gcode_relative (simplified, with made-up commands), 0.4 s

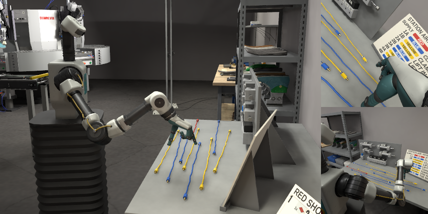R 554 -426 157, 0 0 -100, 100 0 0, 72, tips 15 -12 123, 15 106 124, 6 43 74, -10 40 66, -21 39 60. Base. Camera 370 -1849 651, 6 97 -22, 100 -6 -1

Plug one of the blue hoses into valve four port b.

G91 G1 X-17.0 Y24.5 Z-14.9 A3.6 B-1.4 C-4.1 S71.6
